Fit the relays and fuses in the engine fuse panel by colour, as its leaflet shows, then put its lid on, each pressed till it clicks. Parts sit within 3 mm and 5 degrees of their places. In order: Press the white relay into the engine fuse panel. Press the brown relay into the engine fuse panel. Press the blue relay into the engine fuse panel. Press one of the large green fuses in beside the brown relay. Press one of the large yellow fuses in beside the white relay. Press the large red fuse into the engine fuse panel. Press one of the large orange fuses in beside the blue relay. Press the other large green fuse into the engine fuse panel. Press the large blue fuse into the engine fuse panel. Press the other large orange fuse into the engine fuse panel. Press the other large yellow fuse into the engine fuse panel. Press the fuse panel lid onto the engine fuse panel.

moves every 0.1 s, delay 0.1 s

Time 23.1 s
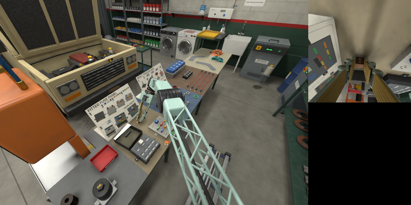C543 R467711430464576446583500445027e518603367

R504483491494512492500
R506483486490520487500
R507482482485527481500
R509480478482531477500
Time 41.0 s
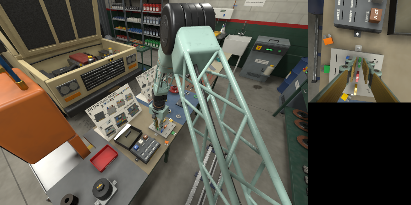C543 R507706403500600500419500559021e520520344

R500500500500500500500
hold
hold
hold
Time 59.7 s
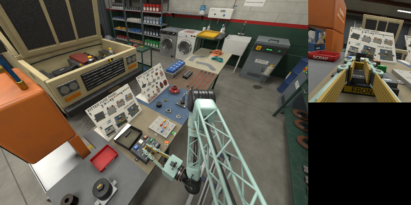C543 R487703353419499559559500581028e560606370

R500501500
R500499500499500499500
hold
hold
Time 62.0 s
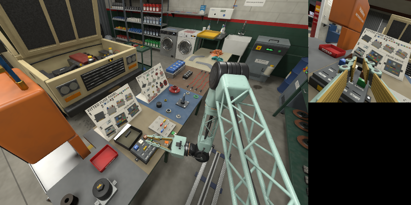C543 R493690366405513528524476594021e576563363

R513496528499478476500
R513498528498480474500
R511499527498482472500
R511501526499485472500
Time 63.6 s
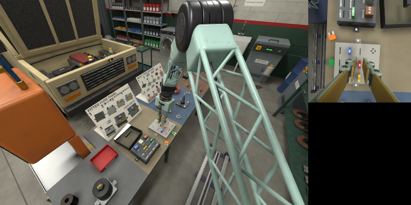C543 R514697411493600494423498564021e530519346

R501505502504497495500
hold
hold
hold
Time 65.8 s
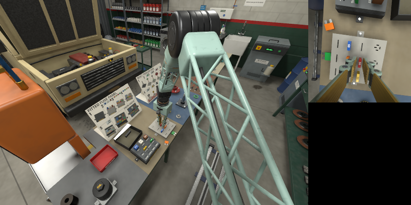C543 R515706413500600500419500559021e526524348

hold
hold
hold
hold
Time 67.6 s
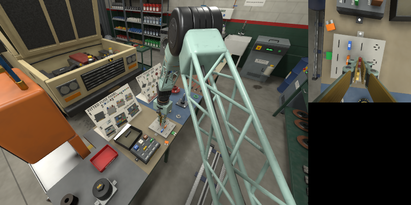C543 R515703413500600500419500559008e526522347

R487478476
R479480460
R472481448
R469482443
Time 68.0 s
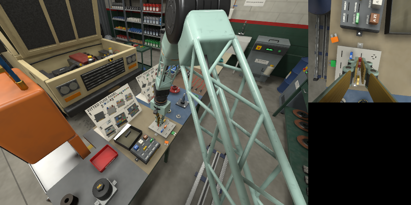C543 R508694401500600502419499559008e523511339

R469486441
R469490441
R471494445
R475499452
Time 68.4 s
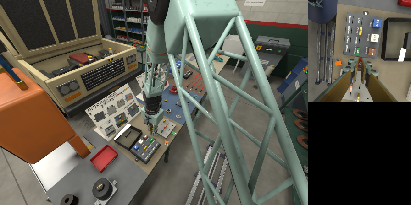C543 R495688376500600503419499559008e512498326

R484512469
R492523485
R497523496
R499515499
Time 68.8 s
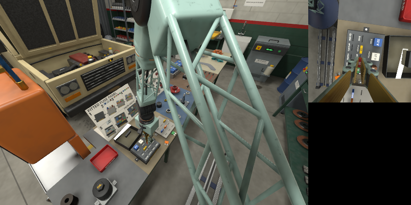C543 R489694363501600500419500559008e504498323

R500506500
hold
hold
hold
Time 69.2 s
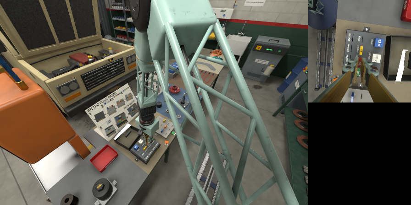C543 R489696364500600500419500559008e504501326

hold
R500501500
R500502500
R500503500
R500504500
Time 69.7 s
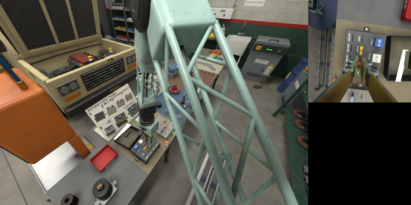C543 R489697364500600500419500559008e504501326

R500504500
R500503500
hold
R500501500
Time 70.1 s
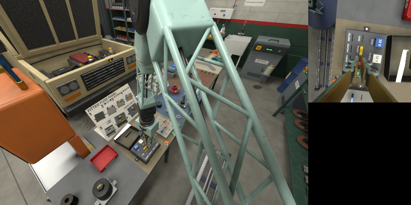C543 R489698364500600500419500559008e503502327

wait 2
R500505500
R500509500
R500511500
R500510500
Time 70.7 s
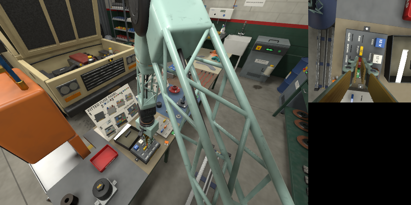C543 R489700364500600500419500559008e503504328

R500509500
hold
R500503500
R500500500
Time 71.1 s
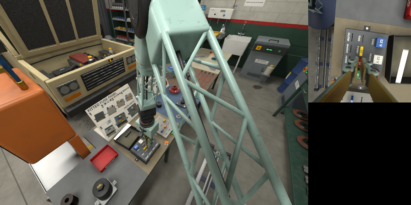C543 R489701364500600500419500559008e503505329

R500498500
R500497500
hold
hold
R500497500500500500510
R500497500500500500508
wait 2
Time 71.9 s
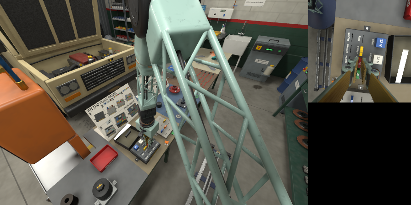C543 R489700364500600500419500559016e503504328

hold
hold
hold
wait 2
R500492500
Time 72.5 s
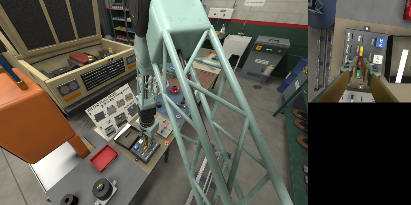C543 R489700364500600500419500559016e503504328

R502485503
R511481513
R521485526
R531492539
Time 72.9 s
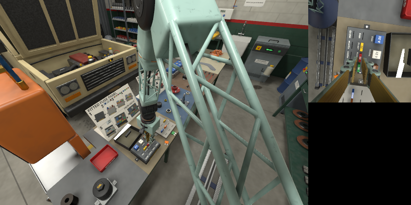C543 R492694368500600501419500559016e506500326

R537498547500500500505
R540504551
R540508550
R536510545501500499500
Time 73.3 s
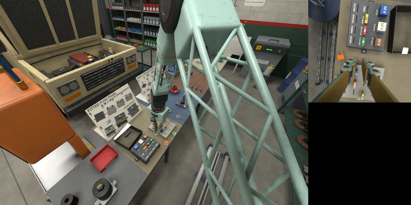C543 R507693388499600499419500559020e519504333

R532511540
R526510532
R520509525
R513507517
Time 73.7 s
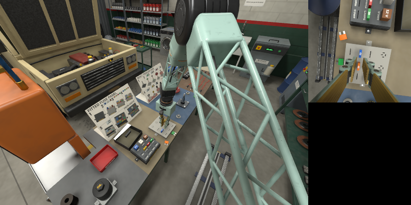C543 R520697403499600498419501559021e529513341

R507504510
R503502504
R501501501
hold
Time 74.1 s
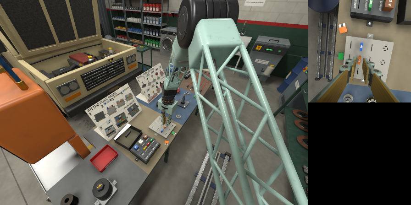C543 R523699407500600499419500559021e532516344

hold
R500504500
R500510500
R500515500
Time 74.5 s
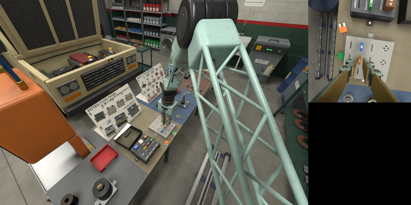C543 R523700407500600500419500559021e531516344

R500515500
R500511500
R500507500
R500503500
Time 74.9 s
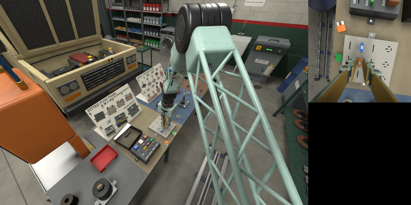C543 R523706407500600500419500559021e531520346

hold
hold
R500500500501500500479
hold
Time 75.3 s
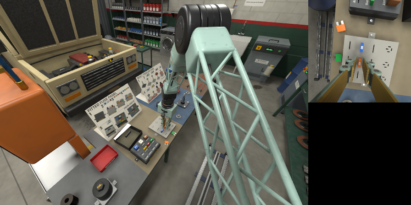C543 R523706407500600500419500559021e531521347

R500500500500500500500
hold
hold
hold
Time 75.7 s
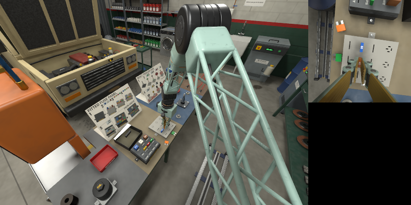C543 R523706407500600500419500559008e531521347

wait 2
R500494500
R500488500
R500482499
R498480497
R489478487
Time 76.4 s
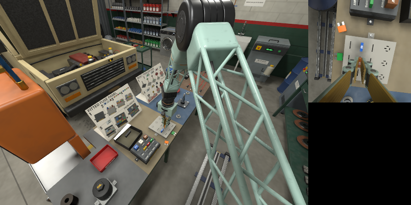C543 R523702407500600501419500559008e531517345

R479477474
R470482461
R464485453
R461489450
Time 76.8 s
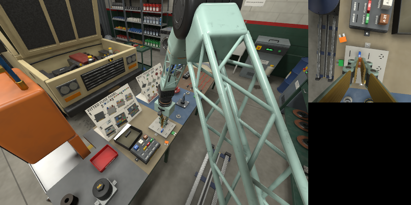C543 R515693397500600502419499559008e526507337

R461490450
R461493450
R461494450
R461497450
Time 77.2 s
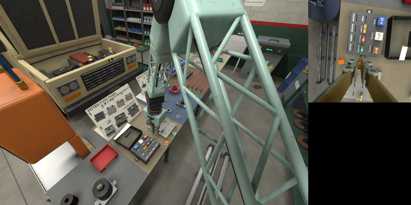C543 R498688375501600503419499559008e513497325

R462499451
R466502455
R471506463
R482515477
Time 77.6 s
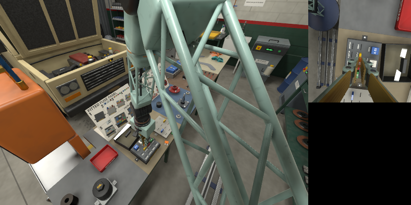C543 R483688355501600502419500559008e499492316

R492523490
R498521498
R500513500
R500505500
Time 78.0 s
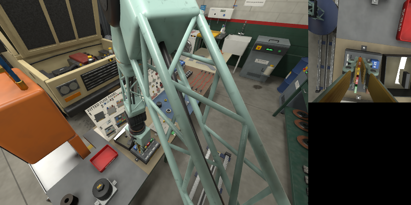C543 R478695348501600500419501559008e493497317

hold
R500501500
hold
hold
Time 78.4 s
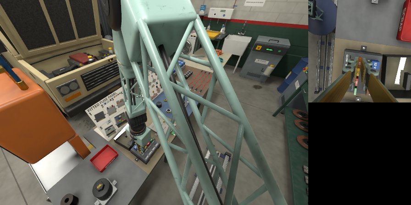C543 R478697348500600501419500559008e492499319

R501501500
R501502500
R500504500
R500504500
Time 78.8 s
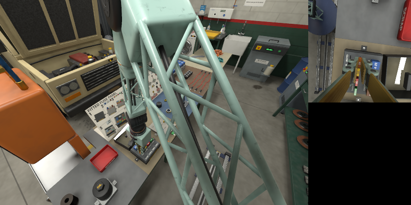C543 R478697348500600500419500559008e492499319

R500503501
R500502500
R500502500
hold
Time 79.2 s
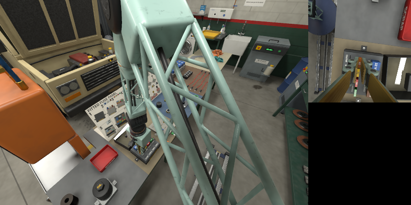C543 R478699348500600500419500559008e492500320

hold
R500505500
R500509500
R500511500
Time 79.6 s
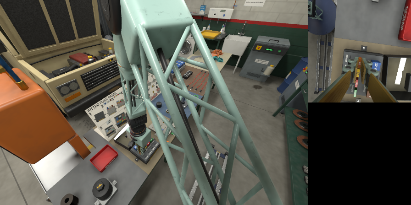C543 R478699349500600500419500559008e492501320

R500511500
R500510500
hold
R500504500
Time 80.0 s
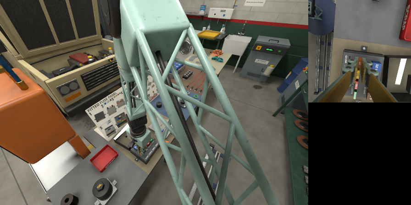C543 R478701349500600500419500559008e491502322

R500501500
R500499500
R500498500
hold
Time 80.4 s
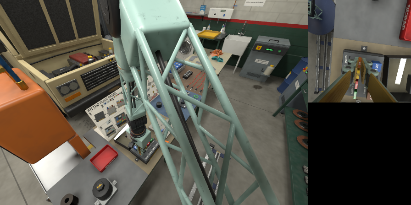C543 R478701348501600501419500559008e491502321

hold
R500498500500500500510
R501498500501500500508
hold
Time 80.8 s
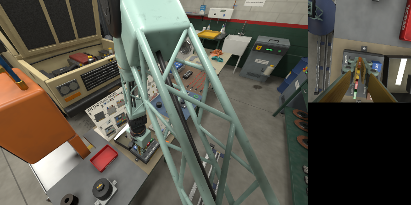C543 R478701348500600500419501559008e491502321

hold
hold
hold
hold
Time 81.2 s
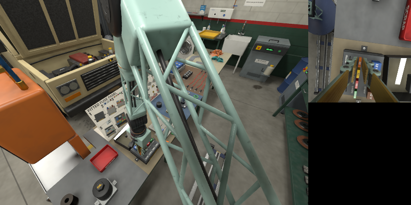C543 R478700348500600500419500559016e492502321

hold
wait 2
R500492500
R502484502500502500500
R512480509500509500500
